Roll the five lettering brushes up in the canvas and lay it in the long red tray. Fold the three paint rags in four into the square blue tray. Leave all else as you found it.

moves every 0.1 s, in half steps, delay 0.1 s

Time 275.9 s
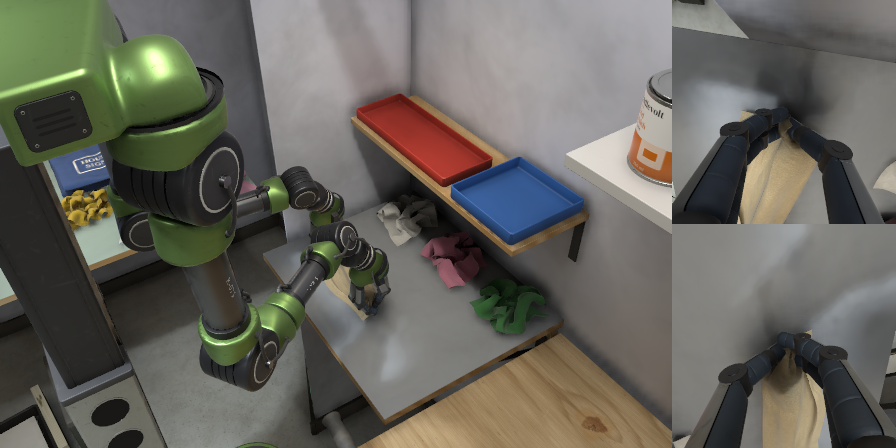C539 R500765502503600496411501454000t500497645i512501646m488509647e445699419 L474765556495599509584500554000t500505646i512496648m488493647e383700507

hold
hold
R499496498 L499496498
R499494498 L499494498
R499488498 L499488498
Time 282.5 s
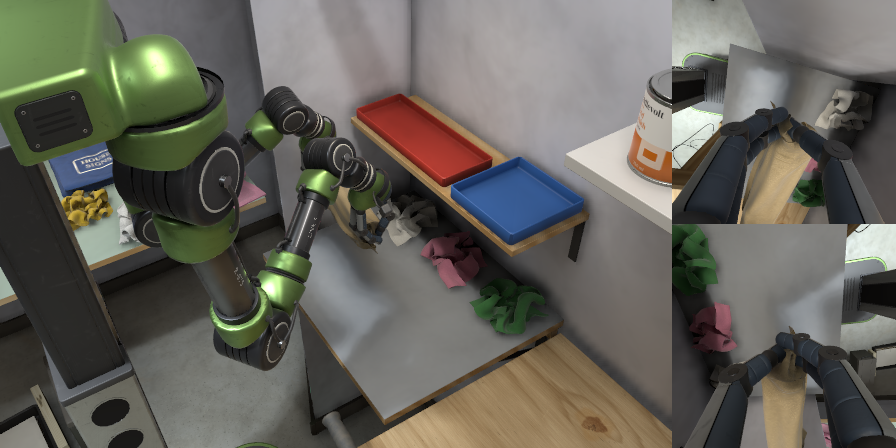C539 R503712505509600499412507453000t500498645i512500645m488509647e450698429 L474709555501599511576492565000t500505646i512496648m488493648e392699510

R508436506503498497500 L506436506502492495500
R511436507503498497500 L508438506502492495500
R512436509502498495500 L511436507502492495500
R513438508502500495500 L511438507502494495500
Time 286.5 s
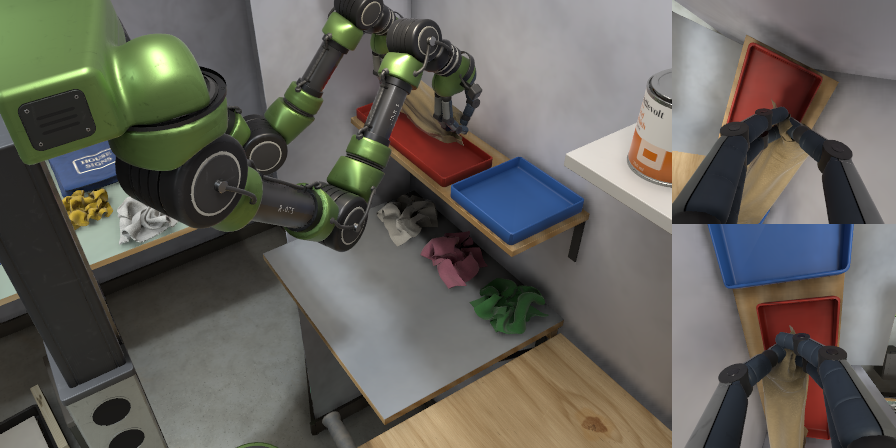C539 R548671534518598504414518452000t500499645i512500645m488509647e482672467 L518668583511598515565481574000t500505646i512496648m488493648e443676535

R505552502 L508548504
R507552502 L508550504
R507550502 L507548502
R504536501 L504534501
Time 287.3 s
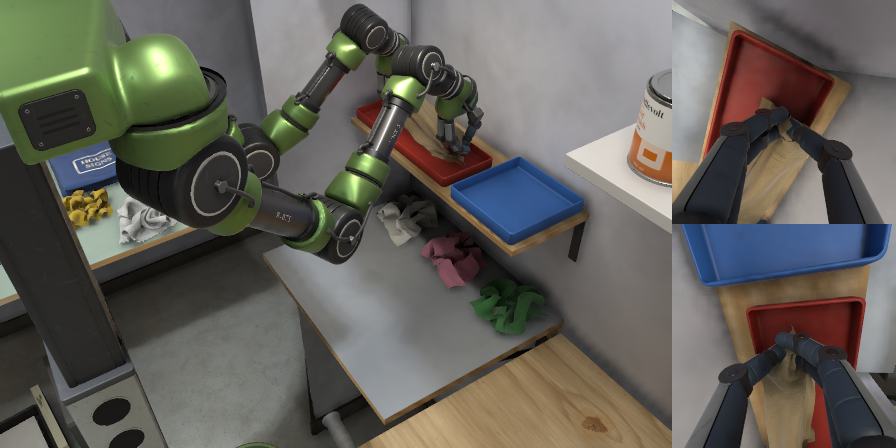C539 R550683535517598504414517452000t500499645i512500645m488509647e480675464 L520680584511598515565481574000t500505646i512496648m488493648e439680533

hold
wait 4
R497496497
hold
R494498496 L495498498
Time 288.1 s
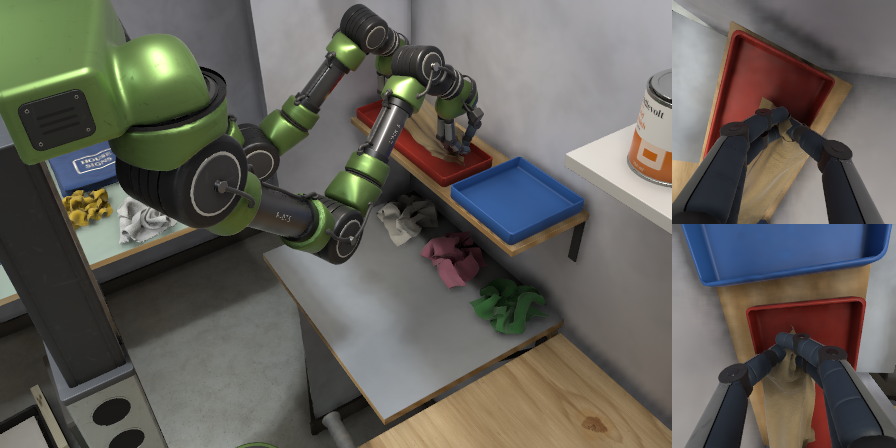C539 R550683535518598504414517452000t500499645i512500645m488509647e480675464 L520680584511598515565481574000t500505646i512496648m488493648e439680533

R492498494 L492500494
R489500493 L487500492
R488498491 L486500490
R486500490 L485500488
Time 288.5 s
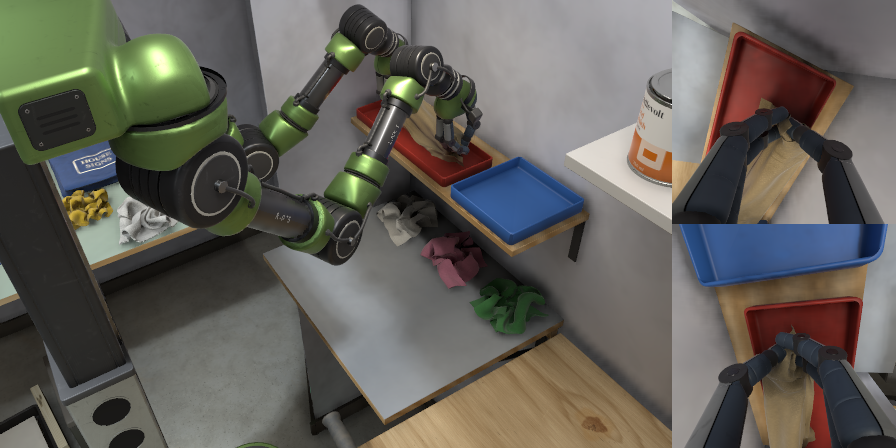C539 R549683535518598504414518452000t500499645i512500645m488509647e480676464 L519680584511598515565481574000t500505646i512496648m488493648e438680532

R486500490 L485500488
R486500490 L486502490
R486500490 L486502490
R486500490 L486504490
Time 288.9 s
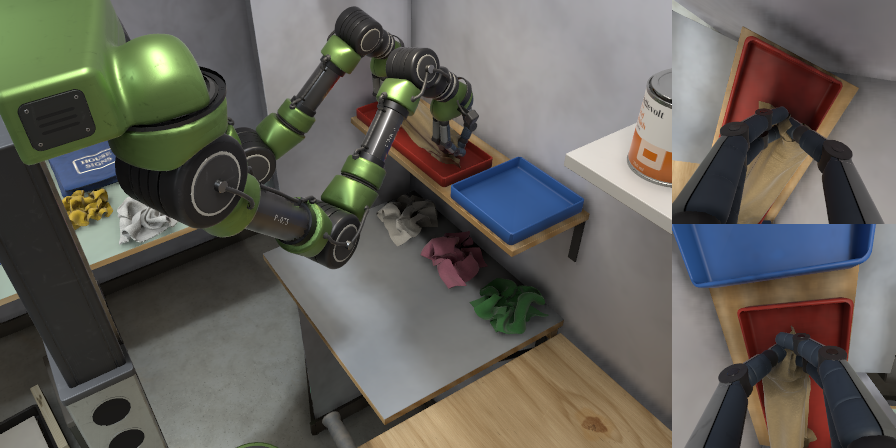C539 R547683533518598504414518452000t500499645i512500645m488509647e479677463 L516680582511598515565481574000t500505646i512496648m488493648e436682532

R486500490 L486502490
R486500490 L486504490
R488502491 L487506492
R488504491 L488508491
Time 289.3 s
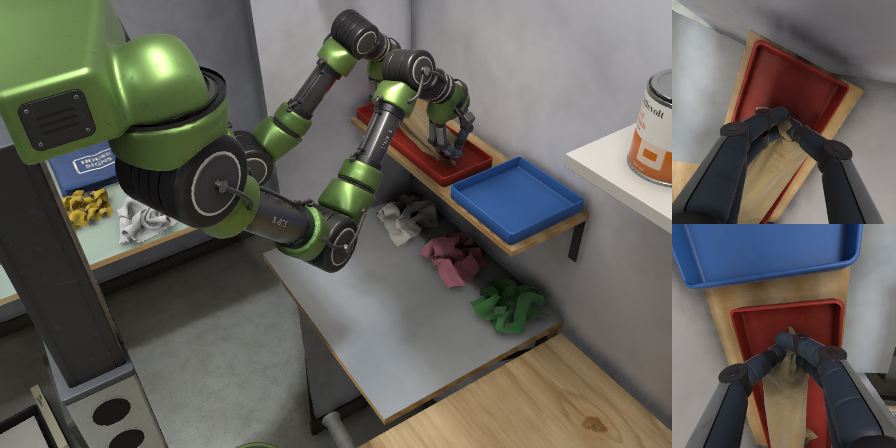C539 R545683532518598504414518452000t500499645i512500645m488509647e477678462 L515681581511598515565481574000t500505646i512496648m488493648e435683531

R488504491 L489510493
R488506491 L491510493
R488506491 L491510493
R489508493 L492510494
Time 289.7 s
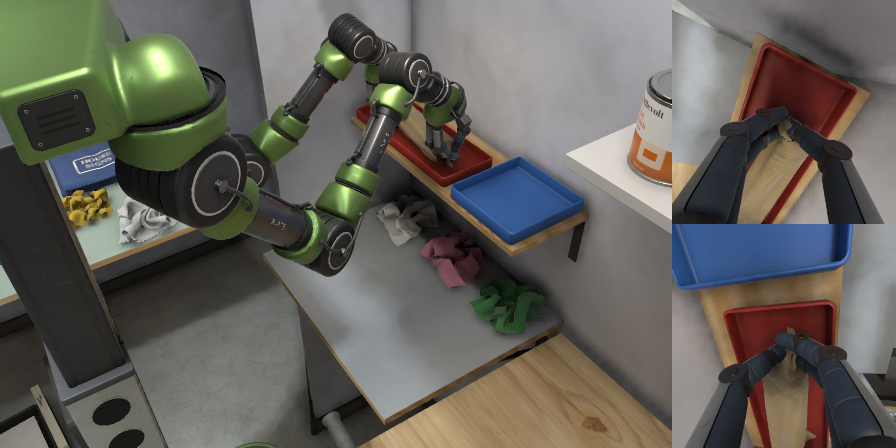C539 R544684531518598504414518452000t500499645i512500645m488509647e476679461 L513683580511598515565481574000t500505646i512496648m488493648e433684530

R491508493 L492512494
R492510494 L492512494
R492508494 L492512494
R494506496
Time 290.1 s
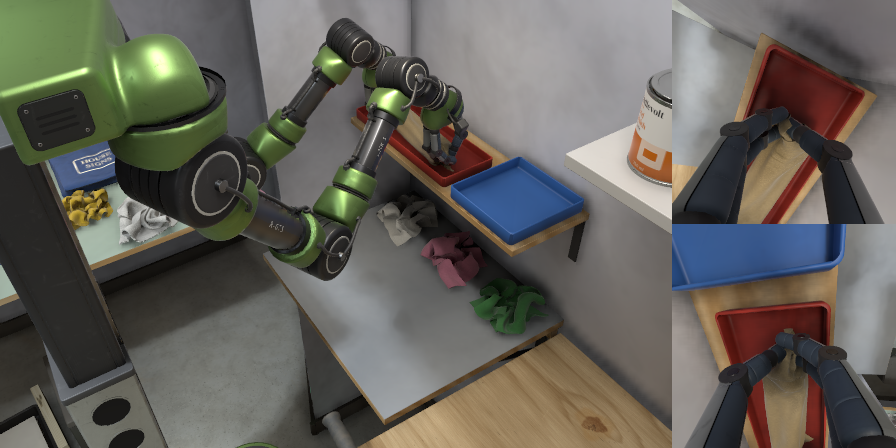C539 R543686531518598504414517452000t500499645i512500645m488509647e475681460 L512685580511598515565481574000t500505646i512496648m488493648e431686529

hold
R497500497
hold
hold
L499500498
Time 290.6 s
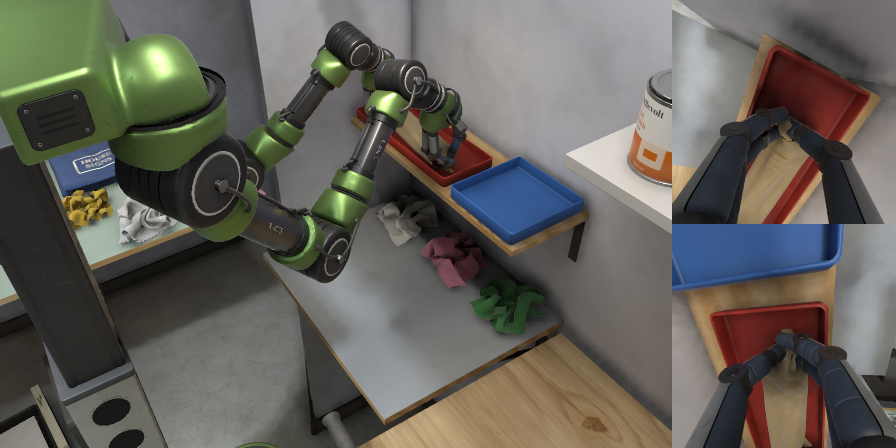C539 R542687530518598504414517452000t500499645i512500645m488509647e475681459 L512686580511598515565481574000t500505646i512496648m488493648e431686529

R499502498 L499502498
R499504498 L501504497
R502506499 L502506499
R502506499 L502506499
R502506499 L502506499
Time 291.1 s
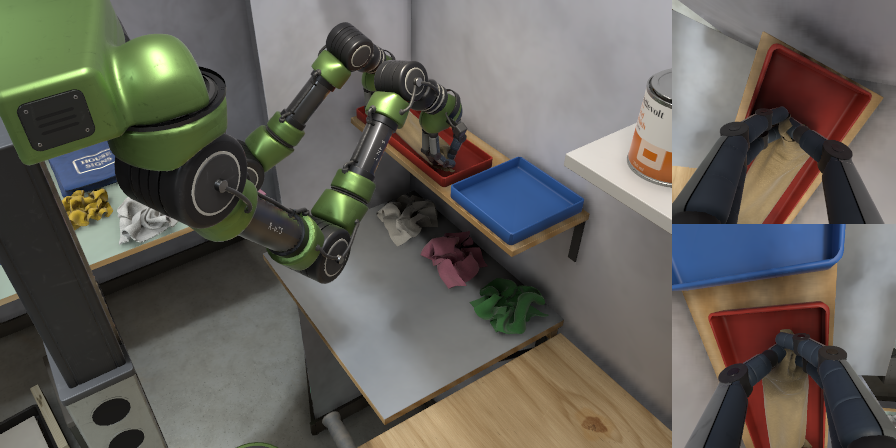C539 R543688531518598504414517452000t500499645i512500645m488509647e475681459 L512687580511598515565481574000t500505646i512496648m488493648e431686529

L502506499
R499504498
Lm500515493
hold
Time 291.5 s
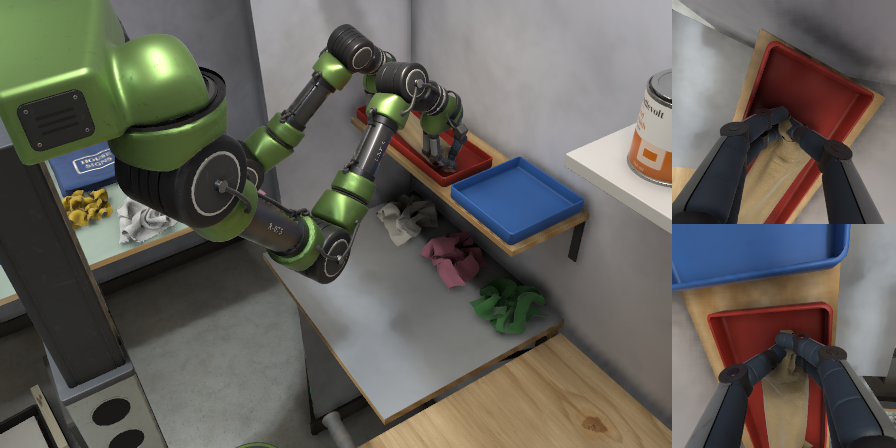C539 R543688531518598504414517452000t500499645i512500645m488509647e475681459 L513688580511598515565481574000t500505646i512496648m488493648e430686529

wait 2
Lt500482491i500515492
Rt500522484i500486491m500478488 Lt500488494i500510495m500510495
Rt500502495i500503498m500494495 Lt500502498i500497498m500499498
Rt500485500i500516501m500507499 Lt500512500i500488499m500491499
Rt500482502i500516502m500510500 Lt500514500i500486499m500489499
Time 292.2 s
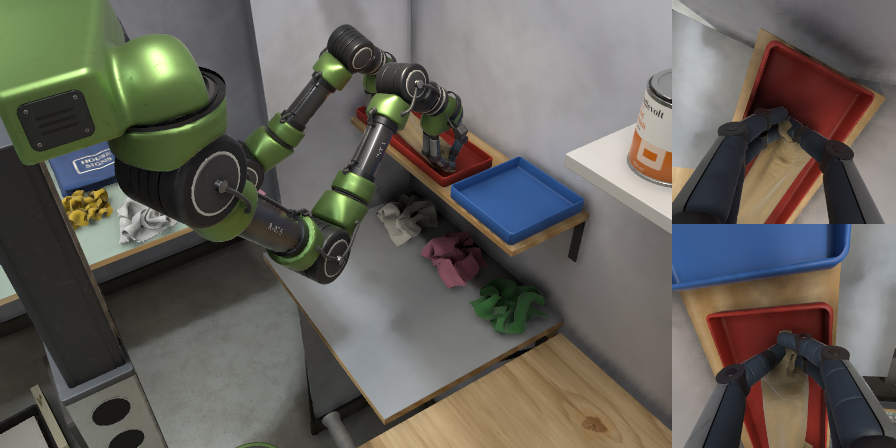C539 R543689531518598504414517452000t500495643i512504644m488510645e475681459 L513688580511598515565481574000t500509645i512493646m488491646e430686529

Rt500482503m500511501 Lt500512500m500490500
Rt500492501m500505501 Lt500505500m500495500
Rt500499500 Li500495501
hold
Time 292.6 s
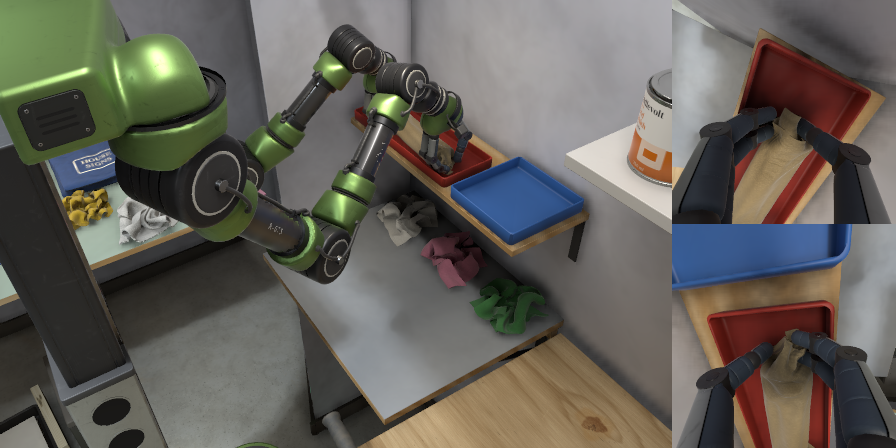C539 R543688531518598504414517452021t500480645i512517647m488518646e475681459 L513688580511598515565481574020t500519645i512482646m488482646e430686529

Ri500501500
Li500498500
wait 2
R500488494 L497488499
R500478489 L497476499t500497499i500501500m500501500
R503462484 L496462499t500493498i500505499m500504499
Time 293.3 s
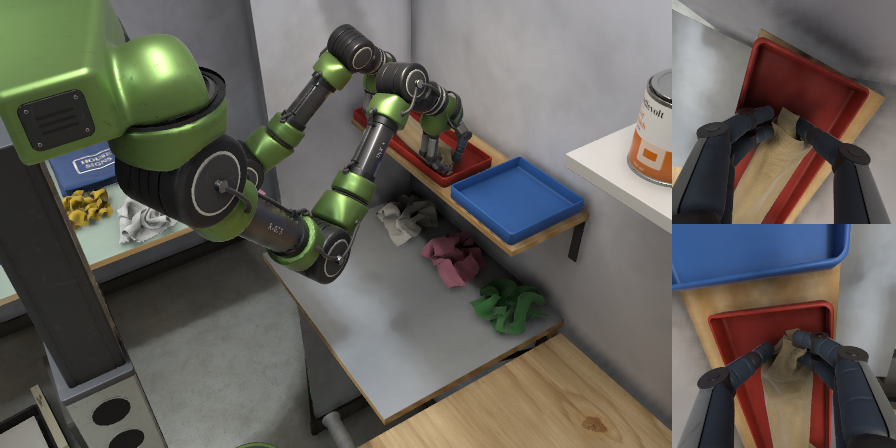C539 R543687530518598504414517452020t500481645i512518647m488518647e475681459 L513687580511598515565481574021t500519645i512480646m488482646e431686529

R500452481 L495452498t500490497i500508498m500507498
R497446480 L490446495t500492497
R491444480 L487444492t500506502i500498501m500497501
R487444481 L483446489
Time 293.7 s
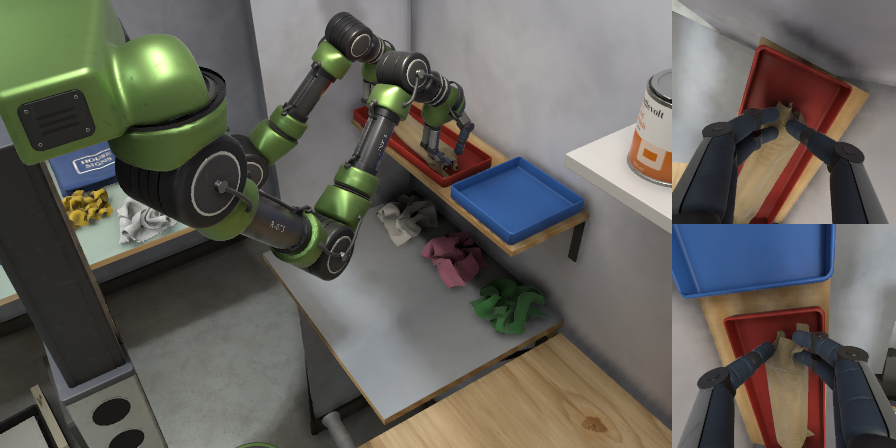C539 R543680528518598505414518452020t500481645i512518647m488518647e477680460 L512679580511598515565481574007t500511643i512487645m488487645e434684530

R483444483 L481446488
R483446483 L483448487
R484448484 L483452487
R487456486 L485460488i500499500
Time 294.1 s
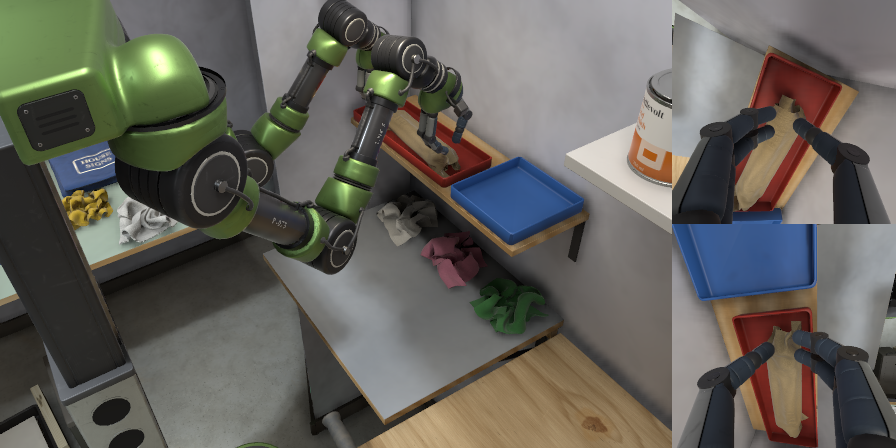C539 R541671525518598505414518452020t500481645i512518647m488518647e478678462 L509671578512598515565481574019t500519646i512483646m488483646e436682531

R490466489 L488468491
L492480494
L494488496
hold
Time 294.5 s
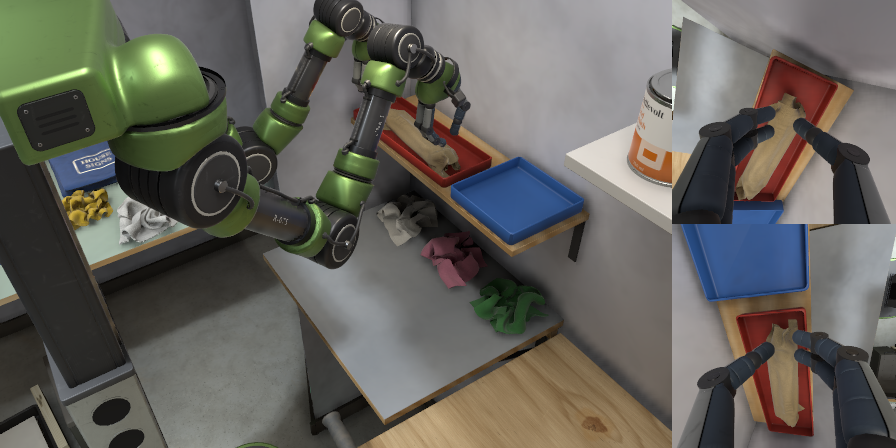C539 R540667524518598504414518452020t500481645i512518647m488518647e479677464 L508667577511598515565481574020t500519646i512482646m488483646e438681532

hold
hold
R483502483t500496500i500505500m500504500 L483504483t500504500i500496500m500495500
R465508468501498502500t500490500i500510500m500509500 L467510465497502499500t500510500i500490500m500490500
R444516448503498503500m500509500 L444516443
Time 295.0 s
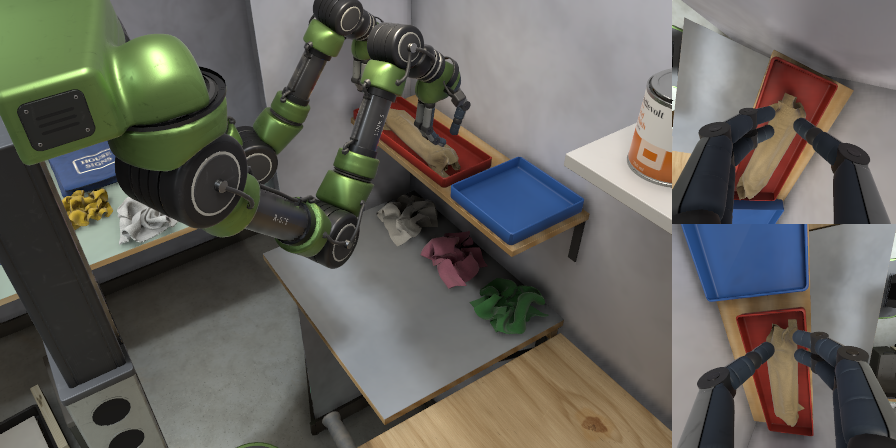C539 R539667523517598504414517452024t500479645i512520647m488520647e478678462 L507667576511598515565481574024t500521646i512480646m488480646e437682531

R428522434 L431520429495504498500
R419526427505500502500 L423526419495506498500
R419534425505500502500 L424536416495506498500
R428548428 L433550417495506498500
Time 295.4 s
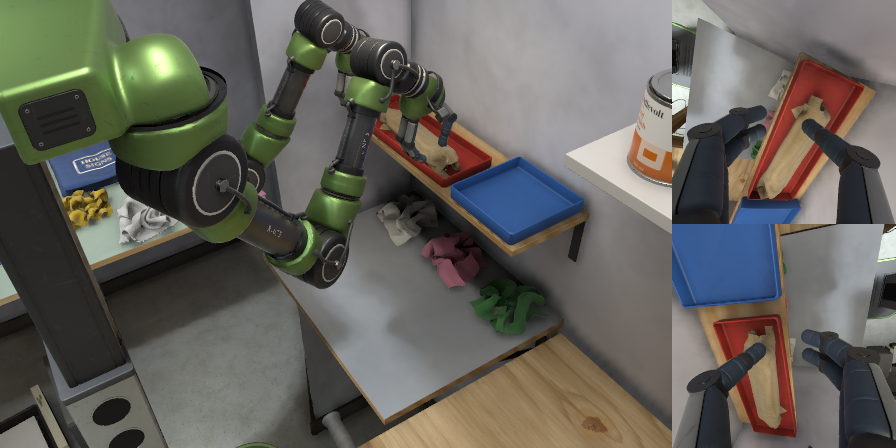C539 R528671513516598507414518452040t500471645i512527647m488528647e470686454 L496671565513598512567482572039t500529646i512472647m488473646e427689525

R440564432503500501500 L447564421495506498500
R458582441503500501500 L467580429497508499500
R474594450 L484592436499508498500
R487602458502500499500 L499600443502508499500
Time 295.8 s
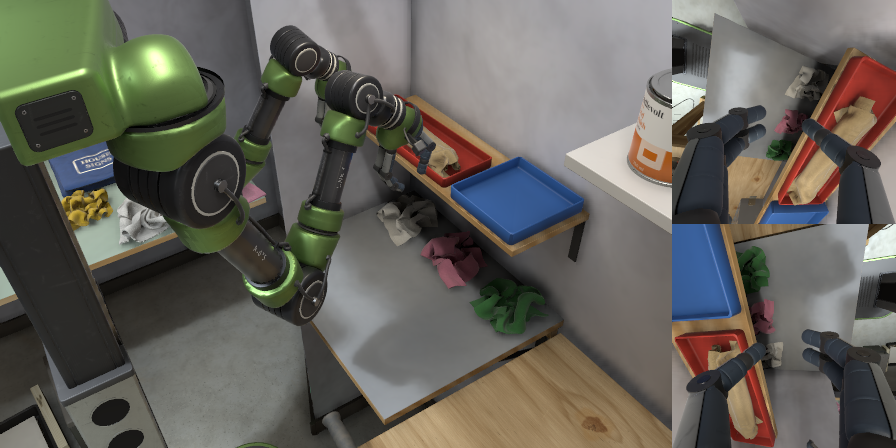C539 R518683502516598509414518452040t500471645i512528647m488528647e460694439 L488684552515598510569482570039t500529646i512472647m488473646e412696516

R498606465 L508604451501506497500
R504608469501500497500 L513606453501506497500
R508610474 L516608456501506497500
R509612478503500497500 L520610461501508497500
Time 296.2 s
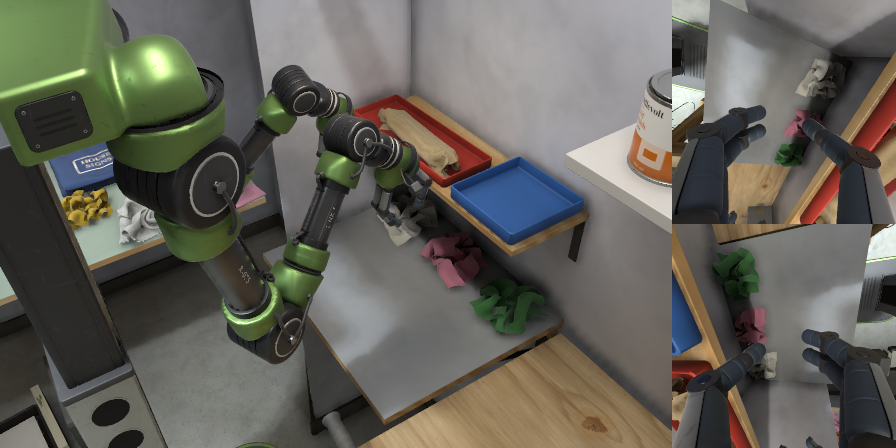C539 R519701497516598510414519452040t500471645i512528647m488528647e452698426 L490700544516598510572481567039t500529646i512472647m488473646e399699511

R513612483 L522610467501508497500
R518612490506500498500 L526610476501508496500
R521610495506500498500 L526610483500508494500
R524610502508500497500 L531612491502508493500
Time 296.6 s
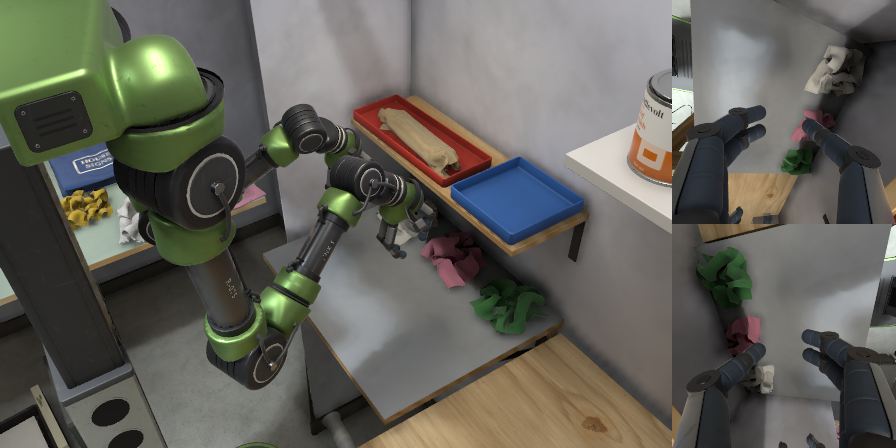C539 R521717495517598511414520453040t500471645i512528647m488528647e446699418 L494716540518598510574480564039t500529646i512472647m488473646e392699509

R527608505508500497500 L531610498502508493500
R529602509508500497500 L532606501500506494500
R527594510508500497500 L531598504499506492500
R522580509 L525582504
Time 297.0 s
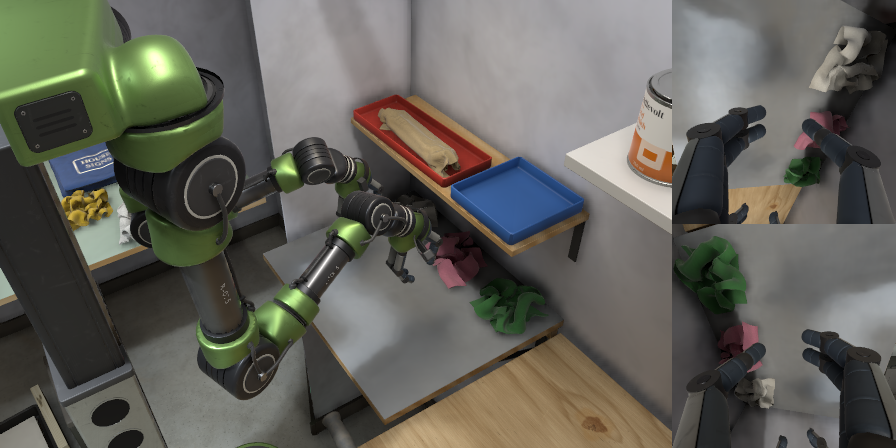C539 R526734496518597515415523453040t500471645i512528647m488528647e445700416 L500734540521597510576477561039t500529646i512472647m488473646e391699509

R517562507506500498500 L520562503500504494500
R510538503 L511538500
L504518501
hold
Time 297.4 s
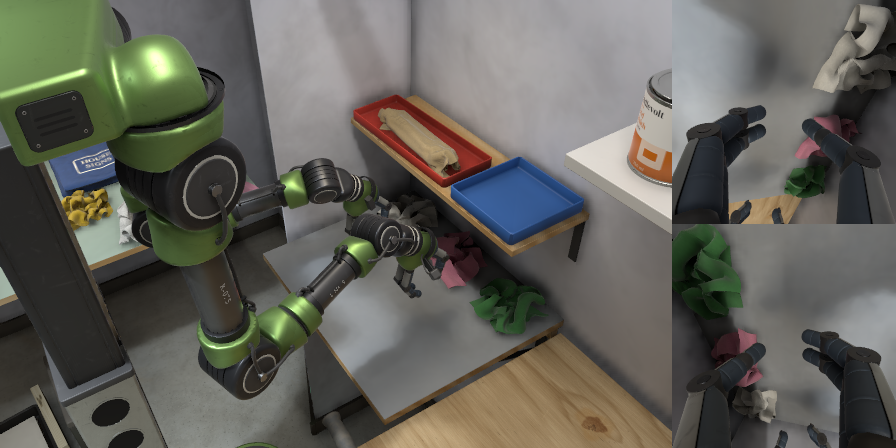C539 R529744498519597518415525454040t500471645i512528647m488528647e445700416 L503744540524597509576475560039t500529646i512472647m488473646e391699509

R497500499
hold
hold
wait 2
R498498501
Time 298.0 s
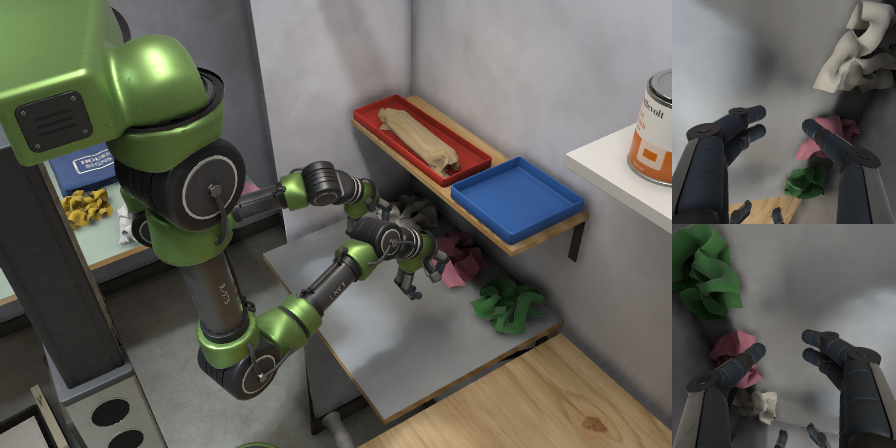C539 R529744498519597518415525454040t500471645i512528647m488528647e445700416 L503744541525597509576475560039t500529646i512472647m488473646e391699509

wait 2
R506504511499500498500t500505500i500495500m500495500
R514510521497498499500
R525516534497496497500i500495500m500495500
R530520544495494498500t500505500i500495500m500495500
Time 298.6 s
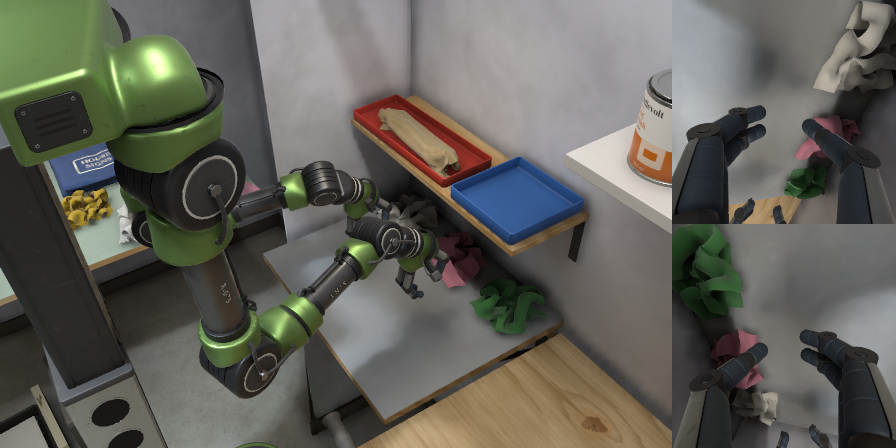C539 R530745500519597517415525453032t500475645i512524647m488524647e447699418 L503744541525597509576475560039t500529646i512472647m488473646e391699509

R534522549495494498500t500503499i500497499m500497499
R535524551495494498500t500514496i500489497m500489497
R535524551497494497500t500503499i500497499m500497499
R535524551497494497500t500511497i500491498m500491498
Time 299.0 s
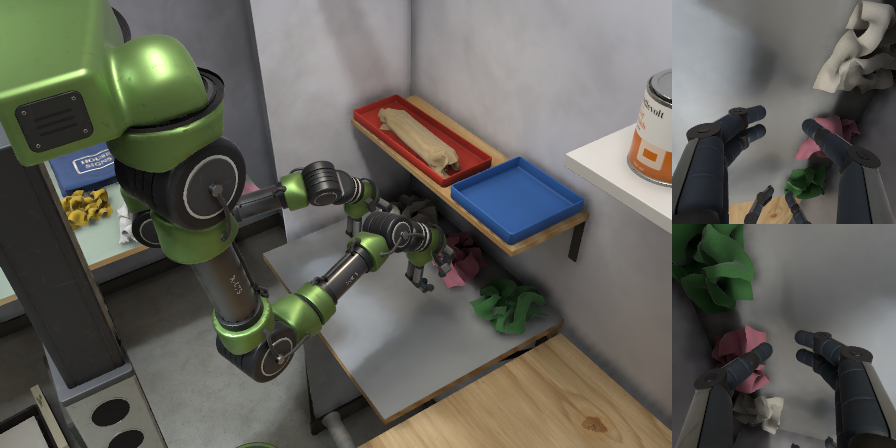C539 R537750508520597515417525450014t500485643i512516645m488516645e454698426 L503744541525597509576475560039t500529646i512472647m488473646e391699509

R535524551497492497500t500495503i500504502m500504502
R537524551495494498500
R536528549495494498500
R534532548
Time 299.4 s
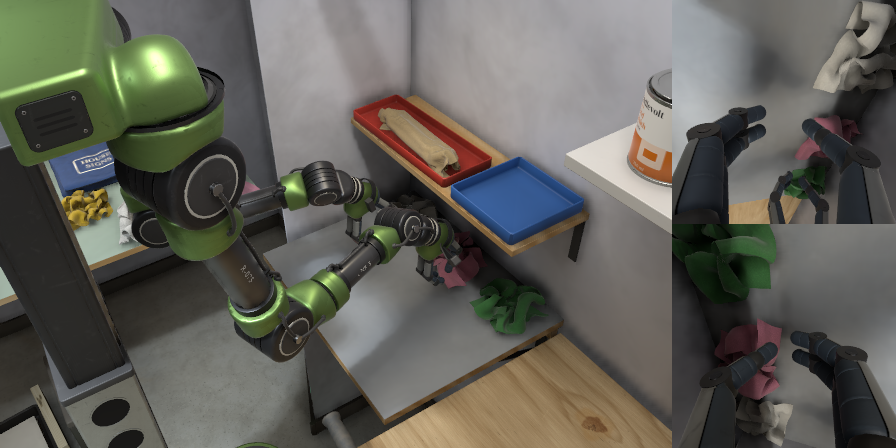C539 R543754517521597513419524446021t500481646i512519647m488519647e461695435 L503744541525597509576475560039t500529646i512472647m488473646e391699509

R529538541497496499500t500499500
R523540534
R517536524
R512528517
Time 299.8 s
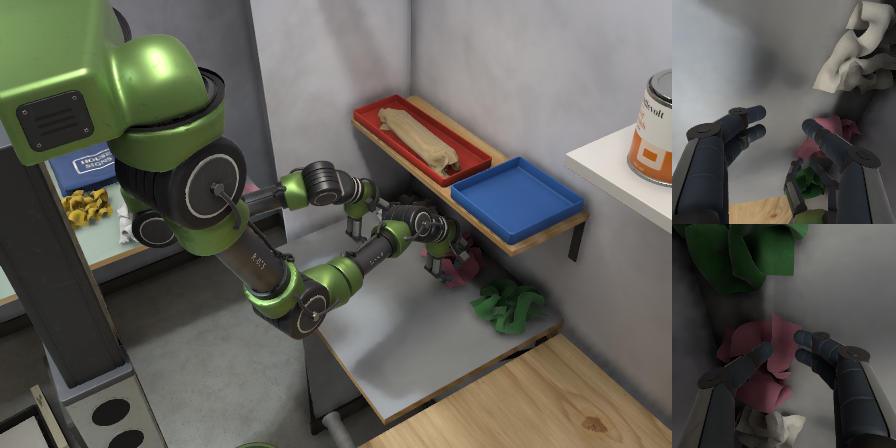C539 R547760523521597512420524444023t500480646i512519647m488519647e467692442 L503744541525597509576475560039t500529646i512472647m488473646e391699509

R506518511
hold
hold
hold
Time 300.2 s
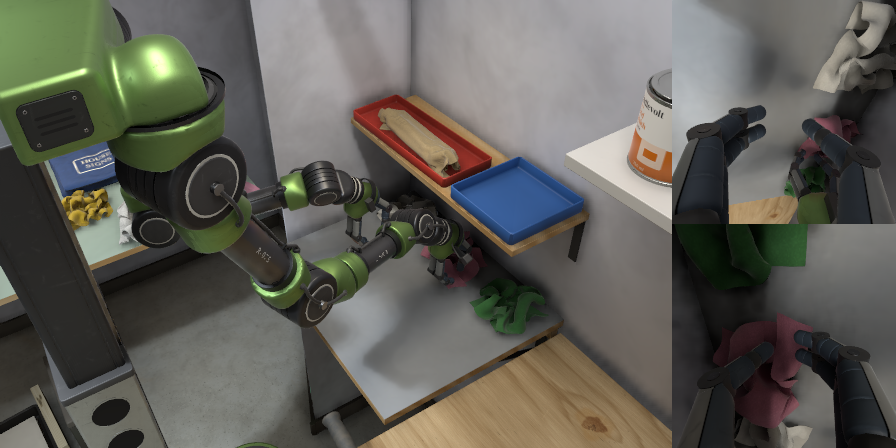C539 R548763525521597512420524444023t500480646i512519647m488519647e468691444 L503744541525597509576475560039t500529646i512472647m488473646e391699509

R499498498
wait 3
R499498498
hold
R499498498
hold
hold
R495490487 L511504500t500495500i500505500m500504500
R493482473 L522510503503502501500
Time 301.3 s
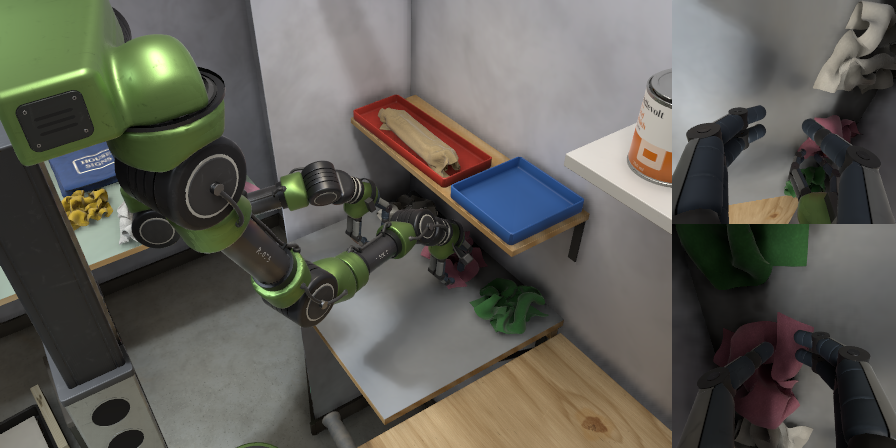C539 R548763524521597512421524444023t500480646i512519647m488519647e468691444 L503744541525597509576475560038t500528646i512473647m488473646e391699509

R487472456 L541518507505504502500t500495500i500505500m500504500
R483466445 L549522508508506504500t500495500i500505500m500504500
R478466438503502503500 L556526510508506504500m500504500
R473468435504504505500 L559526511t500492498i500506499m500506499
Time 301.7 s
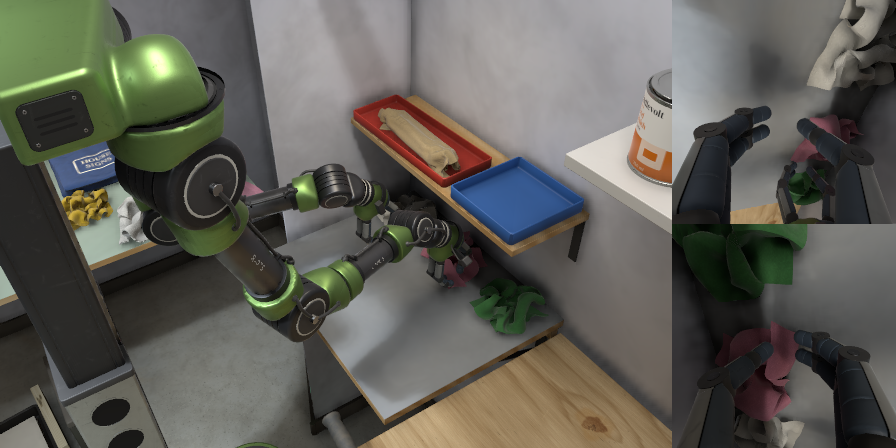C539 R546758517521597512420524445023t500480646i512519647m488519647e463694436 L511748542523597512578475557026t500522646i512479647m488478646e399699510

R467472435505506507500 L562528512505504502500t500499500i500501500m500502500
R465476436505506507500 L562526512504504501500
R464478439506506506500 L557524512503506501500
R465480442507506508500 L553522511
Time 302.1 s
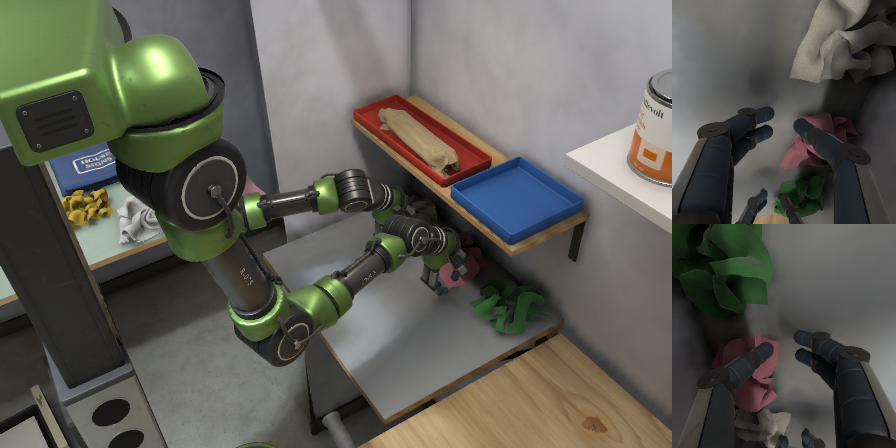C539 R541754507518597515418523448023t500480646i512519647m488520647e456698427 L521753544522597513580474554022t500520645i512481646m488481646e409697512

R470484451505506507500 L543518508502504499500
R476488462504504505500 L534514507502504499500
R483492476 L520508503
R492494488501502502500
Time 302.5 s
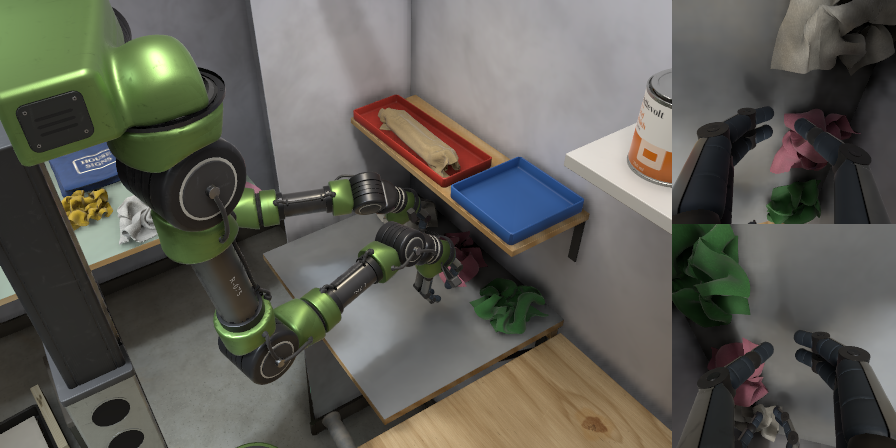C539 R537752500515597517416522451023t500480646i512519647m488520647e451699422 L527755546522597513581474552023t500520646i512481646m488481646e416695514

L503500501500500500500
hold
hold
hold
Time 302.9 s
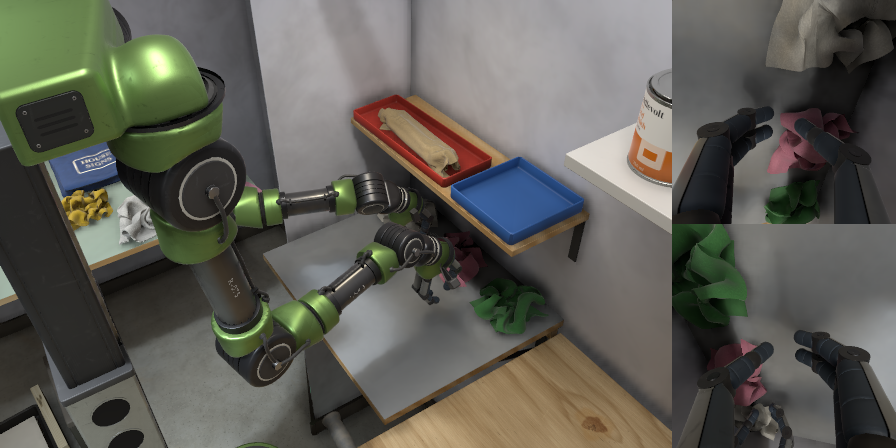C539 R537752499515598517415521451023t500480646i512519647m488520647e451699421 L528756546522597513581474552023t500520646i512481646m488481646e417694514

L497498499
hold
R496500499
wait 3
Lt500505500i500496500m500496500
L503500501t500508500i500492500m500492500
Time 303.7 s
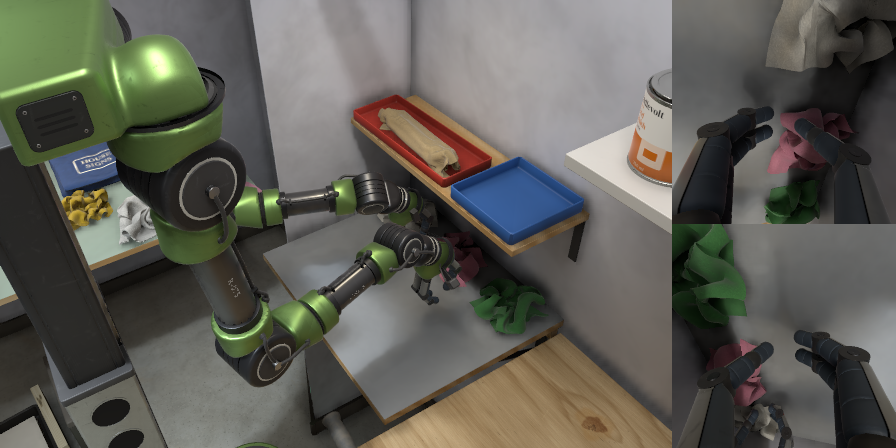C539 R536752499515598517415521451023t500480646i512519647m488520647e451699421 L528756546522597513581474552024t500521646i512480646m488480646e416694514

L507502502
L510504505
L510506505
L510506505
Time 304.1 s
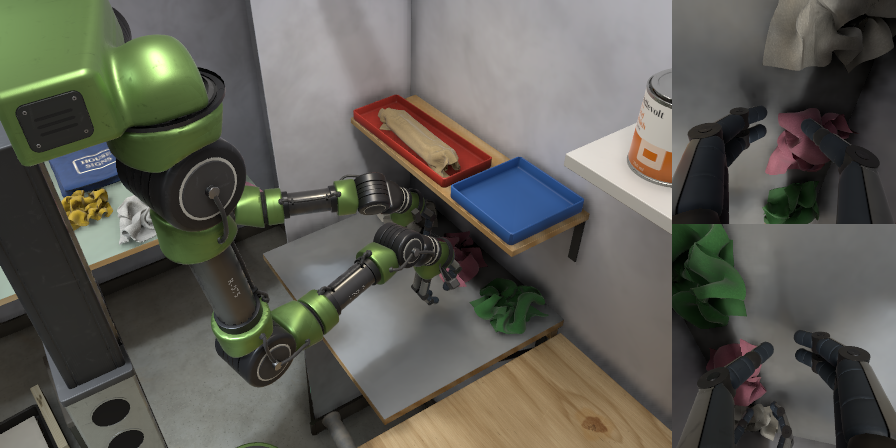C539 R536752499515598517415521451023t500480646i512519647m488520647e451699421 L529756547522597513581474552038t500528646i512473646m488473646e418694514

L510506505
L510504505
L510506505
L510508503
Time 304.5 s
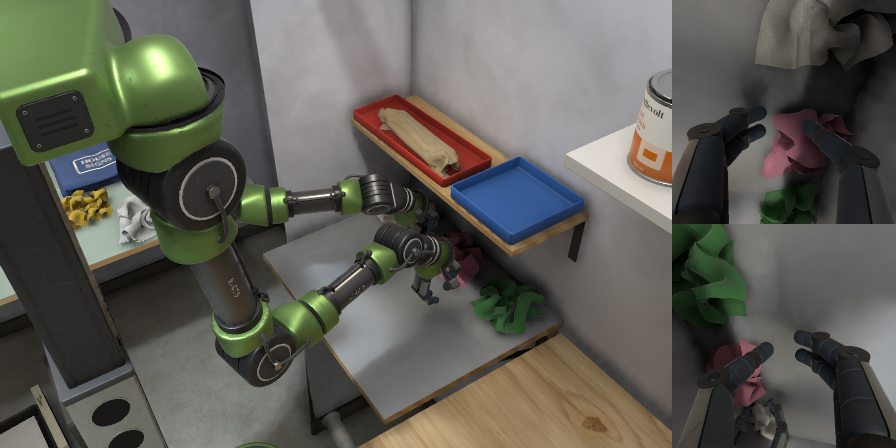C539 R536752499515598517415521451023t500480646i512519647m488520647e451699421 L531758547522597513581474552038t500528646i512473646m488473646e421693515

L507510502
L507510502
L507510502
L505510502
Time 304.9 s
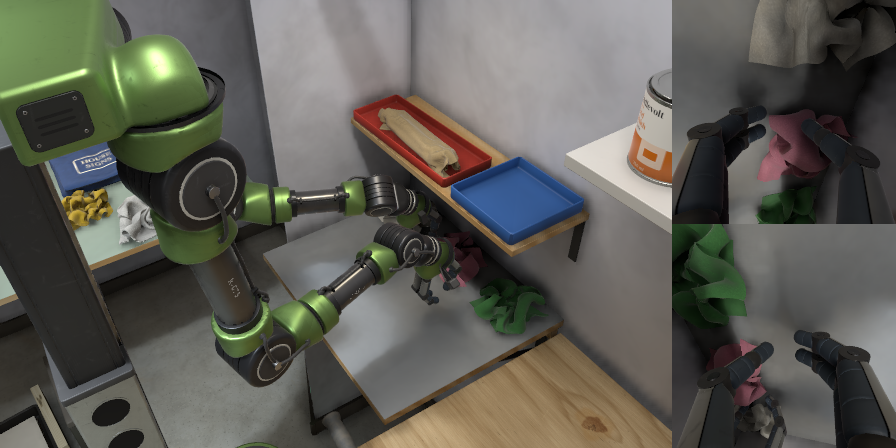C539 R536752499515598517415521451023t500480646i512519647m488520647e451699421 L533759548522597513581474552038t500528646i512473646m488473646e423692515

L503512503
L503514501
L503514501
L503514501
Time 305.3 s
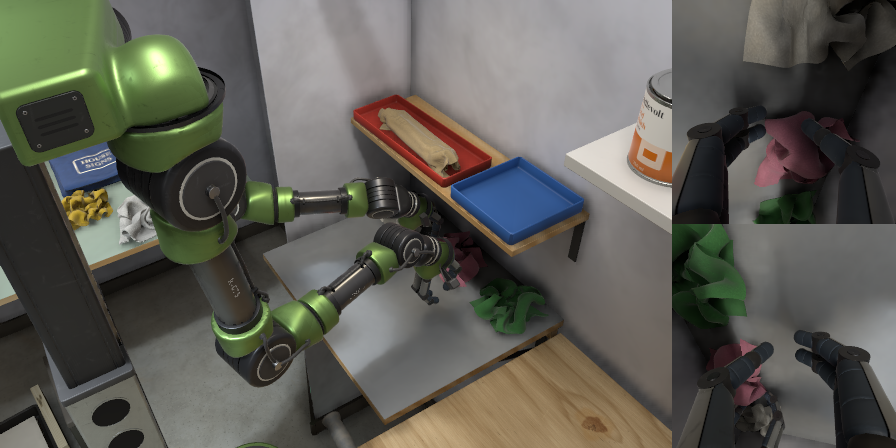C539 R536752499515598517415521451023t500480646i512519647m488520647e451699421 L534762548522597513581474552038t500528646i512473646m488473646e424691516

L503514501
hold
hold
hold
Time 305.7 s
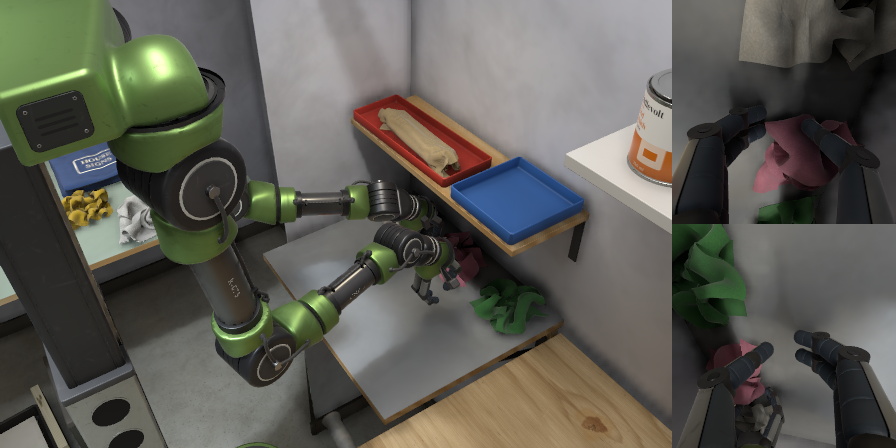C539 R536752499515598517415521451023t500480646i512519647m488520647e451699421 L534764549522597513581474552038t500528646i512473646m488473646e426691516

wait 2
L497500499t500495500i500505500m500504500
hold
L497502499t500495500i500505500m500504500
L498502501t500495500i500505500m500504500
L498502501t500495500i500505500m500504500
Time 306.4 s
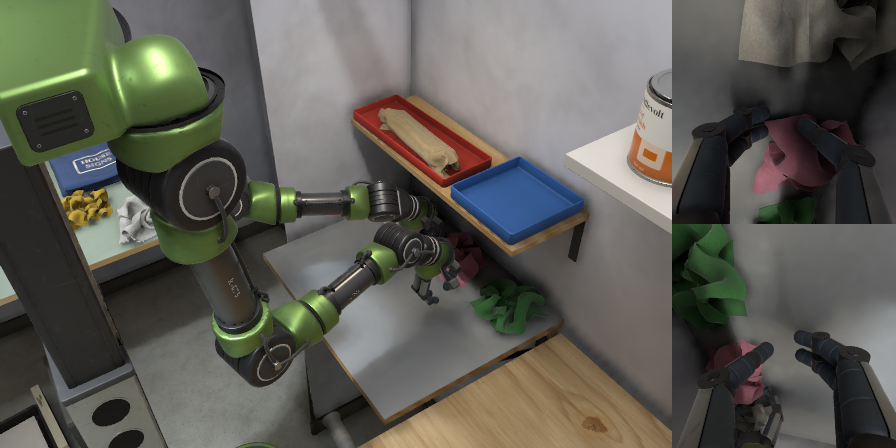C539 R536752499515598517415521451023t500480646i512519647m488520647e451699421 L534764548522597513581474552029t500523646i512478646m488477646e426691516

L498502501t500495500i500505500m500504500
Lt500495500i500505500m500504500
L497502499t500495500i500505500m500504500
Lt500495500i500505500m500504500
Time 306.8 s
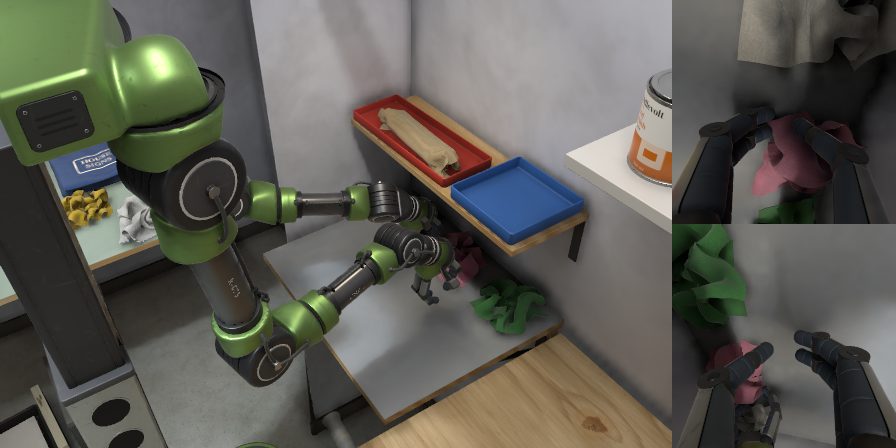C539 R536752499515598517415521451023t500480646i512519647m488520647e451699421 L534765549522597513581474552017t500517646i512484647m488481646e426690516

L497502499t500495500i500505500m500504500
Lt500495500i500505500m500504501
Lt500495500i500505500m500504501
Lt500495500i500505500m500504501
